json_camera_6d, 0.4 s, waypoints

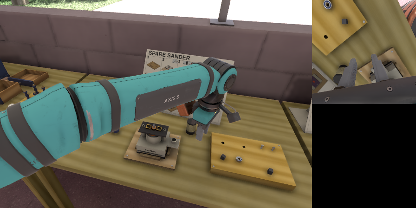R 160 102 625, -2 80 60, -62 47 -63, 32. Camera 1434, 1 -80 -60
{"arm": {"position": [0.160, 0.102, 0.625], "rotation": [0.785, 0.384, -0.486, -0.619, 0.466, -0.632], "gripper": 0.032}}

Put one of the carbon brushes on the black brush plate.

{"arm": {"position": [0.247, 0.163, 0.639], "rotation": [0.634, 0.469, -0.615, -0.773, 0.377, -0.510], "gripper": 0.032}}
